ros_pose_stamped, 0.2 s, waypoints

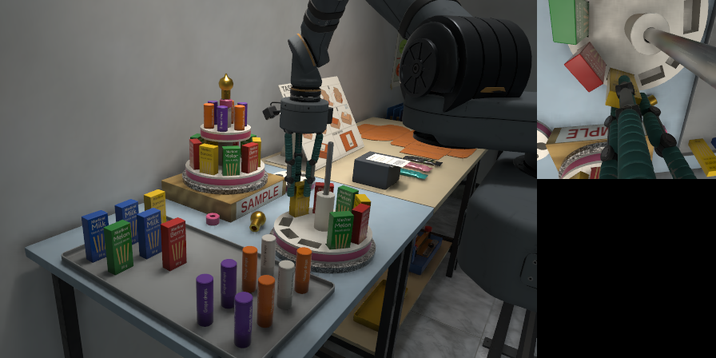R 545 -191 105, 0 1 -100, -66 75 1, 26. Base. Camera 103 573 447, 53 -77 -34, -82 -58 4
pose: {position: {x: 0.5447, y: -0.1912, z: 0.1050}, orientation: {x: -0.352, y: 0.936, z: 0.004, w: 0.002}}
gripper: {position: 0.0263}
base: {forward: 0.0000, left: 0.0000, turn_left: 0.000}

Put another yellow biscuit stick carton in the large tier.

pose: {position: {x: 0.5446, y: -0.1904, z: 0.1004}, orientation: {x: -0.352, y: 0.936, z: 0.004, w: 0.002}}
gripper: {position: 0.0365}
base: {forward: 0.0000, left: -0.0001, turn_left: 0.000}
